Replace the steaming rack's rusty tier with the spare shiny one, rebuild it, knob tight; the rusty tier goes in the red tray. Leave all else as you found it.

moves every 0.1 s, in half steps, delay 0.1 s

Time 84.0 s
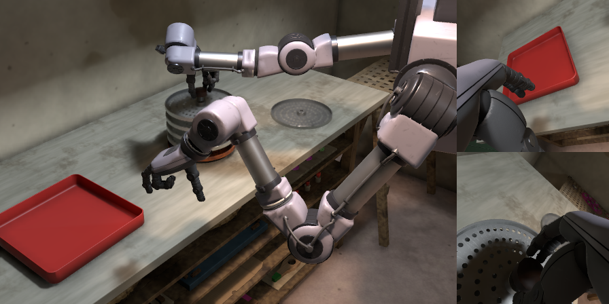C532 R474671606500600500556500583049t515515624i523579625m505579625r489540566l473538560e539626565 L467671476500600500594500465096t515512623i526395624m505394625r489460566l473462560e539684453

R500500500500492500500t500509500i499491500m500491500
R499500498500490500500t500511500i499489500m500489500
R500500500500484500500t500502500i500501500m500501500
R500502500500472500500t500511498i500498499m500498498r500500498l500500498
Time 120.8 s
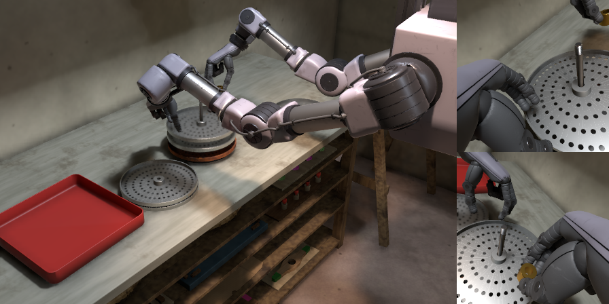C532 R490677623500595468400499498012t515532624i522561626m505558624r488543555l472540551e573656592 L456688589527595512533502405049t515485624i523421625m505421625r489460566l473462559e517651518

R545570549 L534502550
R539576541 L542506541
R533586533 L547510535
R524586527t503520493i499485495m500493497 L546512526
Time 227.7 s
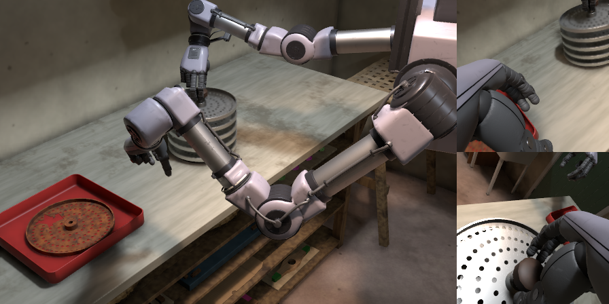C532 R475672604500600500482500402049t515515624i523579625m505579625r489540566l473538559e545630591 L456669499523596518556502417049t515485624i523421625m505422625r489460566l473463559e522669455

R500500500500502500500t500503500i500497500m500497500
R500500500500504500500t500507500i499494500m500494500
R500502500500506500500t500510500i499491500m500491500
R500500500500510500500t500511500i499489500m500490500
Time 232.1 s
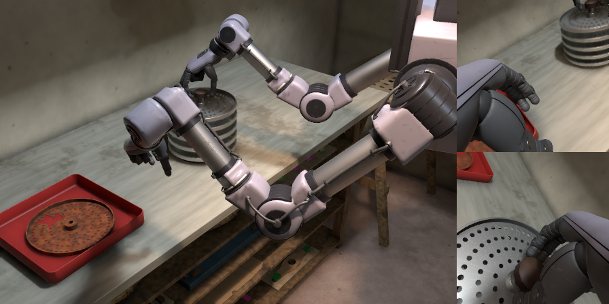C532 R474672604500600501400500490050t515514624i523579625m505579625r489540565l473538559e558665572 L456669499523596518556502417049t515485624i523421625m505422625r489460566l473463559e522669455

R502498499497384499500
R503498501497386499500
R503498501497398499500
R501496502497422499500
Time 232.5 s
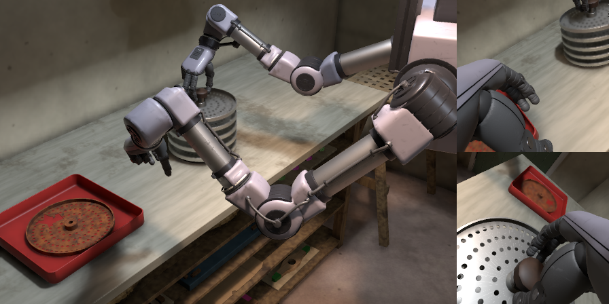C532 R474673604500600501443501418050t515514624i523579625m505579625r489540566l473538559e553652588 L456669499523596518556502417049t515485624i523421625m505422625r489460566l473463559e522669455

R501498502500436500500
R502498499500456500500
R502498499500478500500
hold
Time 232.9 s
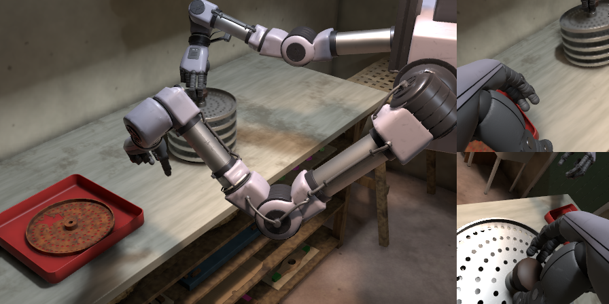C532 R475672604500600500482500402050t515514624i523579625m505579625r489540566l473538559e545631591 L456668499523596518556502417049t515485624i523421625m505422625r489460566l473463559e522669455

hold
hold
R500500500500502500500t500504500i500497500m500497500
R500500500500504500500t500507500i499493500m500493500
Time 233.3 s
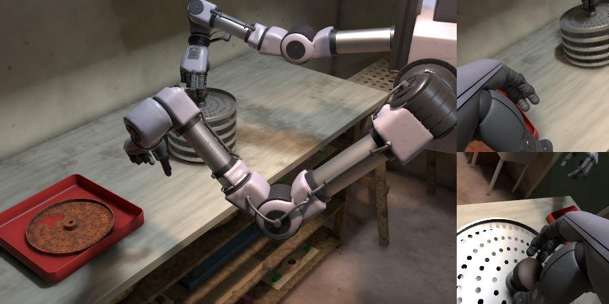C532 R475672604500600500482500402049t515514624i523579625m505579625r489540566l473538559e545630591 L456668499523596518556502417049t515485624i523421625m505422625r489460566l473463559e522669455

R500500500500508500500t500510500i499490500m500490500
R500500500500510500500t500511500i499489500m500490500
R500500500500516500500t500505499i500500499m500500499
R500500500500528500500t502516496i500496498m500496497r500501498l500500498
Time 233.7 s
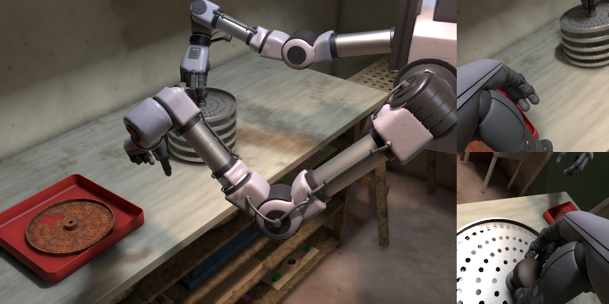C532 R475672604500600500476500403036t514519625i523571626m505571626r489540566l473538559e546633591 L456668499523596518556502417049t515485624i523421625m505422625r489460566l473463559e522669455

R500502500500554500500t503526492i499491497m500491495r500500497
R497500499500576500500t503527492i499489497m500489496l500500497
R499500496498592501500t503528492i499486497m500486496r500500497
R497500497498606501500r500500497l500500498
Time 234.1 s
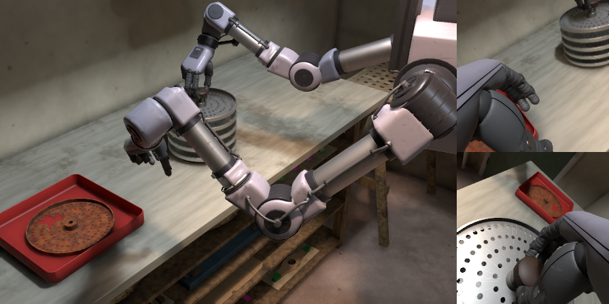C532 R475672605501600501435501424034t514522624i523572625m505571624r489540563l473538556e552649589 L456669499523595518556502417049t515485624i523421625m505422625r489460566l473463559e522669455

R497500499500614500500i499486497l500500498
R497500499500614500500m500487496r500500497l500500498
R497500499500616500500
R498500501502614499500r500501497l500501498
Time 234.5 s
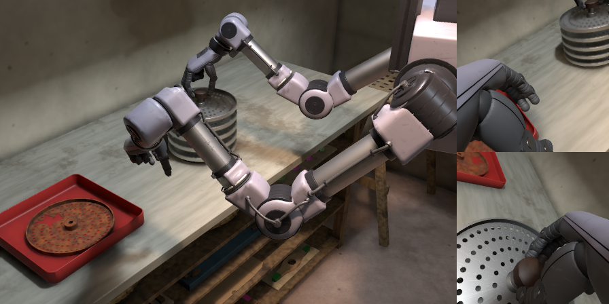C532 R474672604500600499400500499034t514522624i523571625m505571625r489540559l473538554e558664576 L456669499523596518556502417049t515485624i523421625m505422625r489460566l473463559e522669455

R498500501502616499500
R498500501502614499500
R500500500501616497500t505528492r500501499l500501498
R500500500501616497500
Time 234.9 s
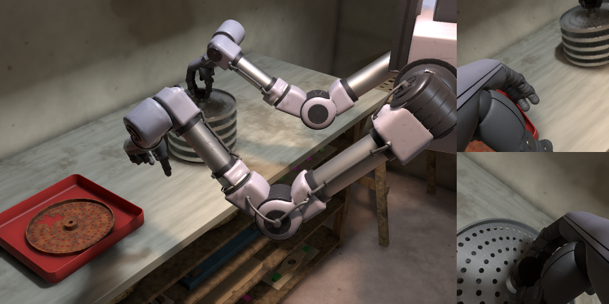C532 R474672605499600498435501576034t514522624i523571625m505571625r488541557l473539552e556664559 L456668499523596518556502417049t515485624i523421625m505422625r489460566l473463559e522669455

R500500500501616497500
R499500498501616497500t503528491r500501499l500501500
R498500501501602497500
R500500500500578500500
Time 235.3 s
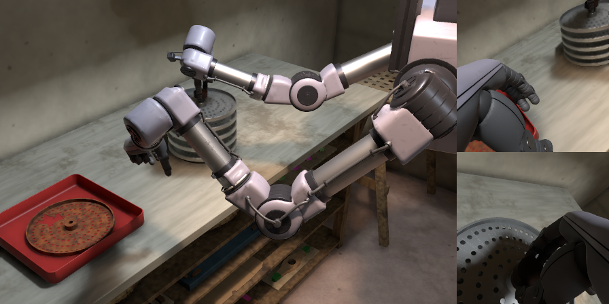C532 R474672605500600499516501599034t515522624i523571625m505571625r488542556l472540551e547650559 L456669499523596518556502417049t515485624i523421625m505422625r489460566l473463559e522669455

R500500500500564500500
R500500500500548500500
R502500499500524500500
hold
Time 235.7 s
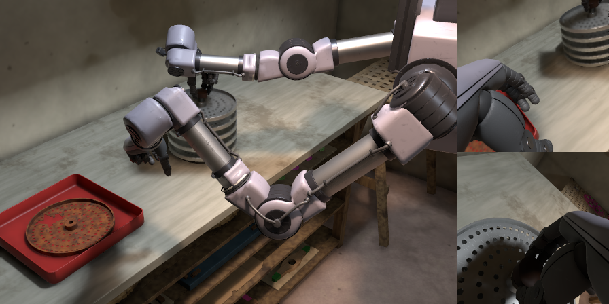C532 R474672605500600501556500583034t514522624i523571625m505571625r488543556l472540551e540630564 L456668499523596518556503417049t515485624i523421625m505422625r489460566l473463559e522669455

hold
R500498500498496501500t503523494i499489498m500490497
R500498500500490500500t501509498i500496499m500496499
R500498500500480500500t499500500i500500499m500501500
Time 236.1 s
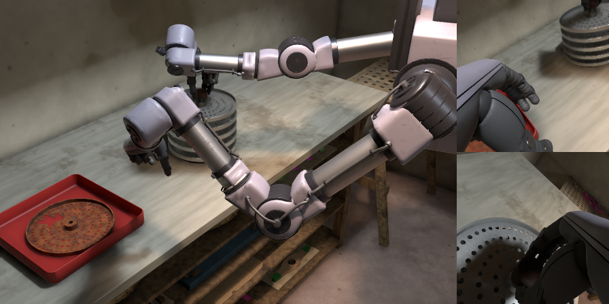C532 R474672605500600500555500584034t516522624i523571625m505571625r488543556l472540551e539629564 L456668499523596518556502417049t515485624i523421625m505422625r489460566l473463559e522669455

R498498501500468500500t499499500i500501500
R498500501500444500500m500501500
R500500500500422500500t500500499i500501501
R502502499500406500500t500498500i500502500m500502500
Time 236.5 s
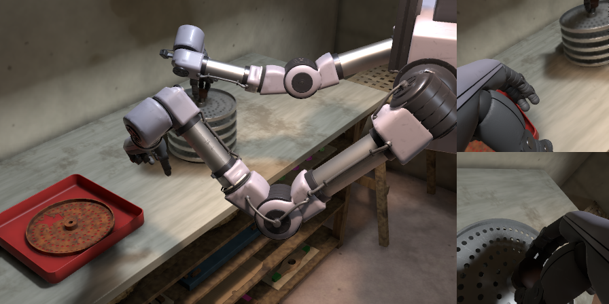C532 R474672605500600499525501597039t515519624i523573625m505573625r488543556l472540551e543642561 L456668499523596518556502417049t515485624i523421625m505422625r489460566l473463559e522669455

R500502500500392500500t500493500i501506500m500506500r500499502l500499502
R500502500502386499500m500507500r500499505l501498505
R500500500503386501500t500497500m500504500r500499505l501498506
R500498500501384502500i500501500r500499505l500499505
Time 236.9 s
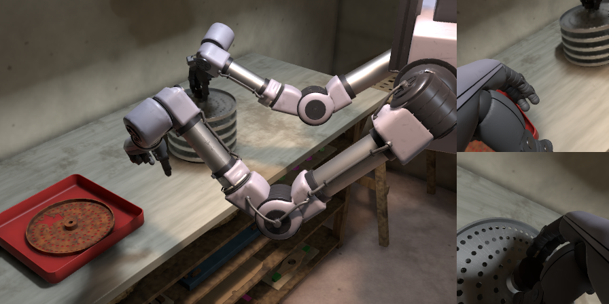C532 R474673604501600499447501585050t515514624i523578625m505579625r488542559l473539554e553660557 L456668499523595518556502417049t515485624i523421625m505422625r489460566l473463559e522669455

R500498500500382500500r500499505l500499503
R500498500500382500500t500501500r500499505l500500502
R500498500500384500500
R500498500500384500500l500500501
